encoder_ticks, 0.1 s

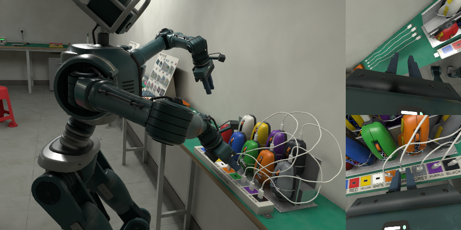R joints 89 42 -109 119 35 -53 76, 498 -83 869, 63 29 -72, 42 -91 0, 15. L joints 129 57 -111 127 86 -96 41, 415 281 1047, 36 31 -88, -31 -85 -43, 26. Torso joints 345. Base. Camera 331 -1032 1307, -5 96 -28, 99 7 7
3062,2523,804,3404,2443,1442,2909,15,3521,2701,781,3488,3031,956,2509,26,345,0,0,2048

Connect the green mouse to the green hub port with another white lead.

3055,2521,805,3406,2428,1433,2920,0,3521,2700,781,3487,3031,956,2511,26,345,0,0,2048
